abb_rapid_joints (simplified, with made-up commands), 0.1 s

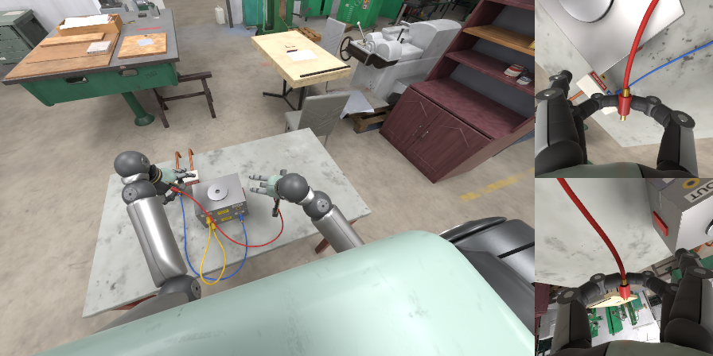R joints -7 15 -18 133 -18 -89 -26, 471 -146 194, 56 3 -83, 30 92 24, 3, tips 0 -12 128, 23 78 145, 0 9 130, -23 89 140. L joints 16 -10 10 107 -11 -109 -36, 565 212 182, 22 -12 -97, -77 60 -24, 10, tips 0 16 127, 23 -79 145, 0 -12 129, -23 -87 142. Torso joints 921. Base. Camera 124 -21 777, 55 -16 -82, -28 -96 0
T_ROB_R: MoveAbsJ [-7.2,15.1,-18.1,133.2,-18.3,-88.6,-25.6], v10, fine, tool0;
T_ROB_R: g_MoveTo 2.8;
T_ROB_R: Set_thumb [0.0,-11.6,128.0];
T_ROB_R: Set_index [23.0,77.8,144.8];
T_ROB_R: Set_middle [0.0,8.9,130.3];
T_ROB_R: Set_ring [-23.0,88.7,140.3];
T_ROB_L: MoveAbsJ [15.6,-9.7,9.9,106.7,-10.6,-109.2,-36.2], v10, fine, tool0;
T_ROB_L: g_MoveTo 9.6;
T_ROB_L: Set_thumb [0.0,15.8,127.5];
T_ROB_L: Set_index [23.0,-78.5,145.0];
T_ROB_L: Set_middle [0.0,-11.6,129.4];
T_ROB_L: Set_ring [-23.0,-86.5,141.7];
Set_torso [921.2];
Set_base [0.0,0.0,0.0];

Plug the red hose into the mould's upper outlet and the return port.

T_ROB_R: MoveAbsJ [-8.7,10.6,-19.8,132.7,-19.6,-92.7,-30.7], v300, fine, tool0;
T_ROB_R: g_MoveTo 0.0;
T_ROB_R: Set_thumb [0.0,5.3,116.2];
T_ROB_R: Set_index [23.0,77.8,144.7];
T_ROB_R: Set_middle [0.0,-18.1,109.3];
T_ROB_R: Set_ring [-23.0,88.9,140.3];
T_ROB_L: MoveAbsJ [24.1,-9.8,14.9,94.0,-12.4,-107.5,-44.9], v600, fine, tool0;
T_ROB_L: g_MoveTo 0.0;
T_ROB_L: Set_thumb [0.0,0.7,118.1];
T_ROB_L: Set_index [23.0,-78.1,145.1];
T_ROB_L: Set_middle [0.0,14.4,110.4];
T_ROB_L: Set_ring [-23.0,-88.6,140.2];
Set_base [-0.1,-0.1,0.0];
